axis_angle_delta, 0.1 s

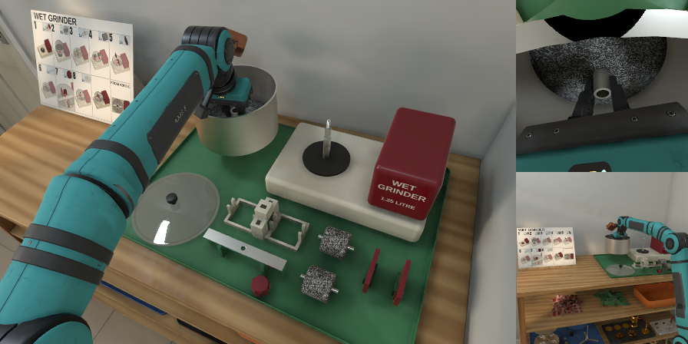R 803 369 129, 28 14 -95, -44 90 0, 25. Base. Camera 383 -163 667, 43 50 -75, 67 -74 -10

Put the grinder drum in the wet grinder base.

position: 0.9 -4.0 7.0; rotation: 0.03 -0.20 -0.98 4.6; gripper: 0.0
base: 0.0 0.0 0.0
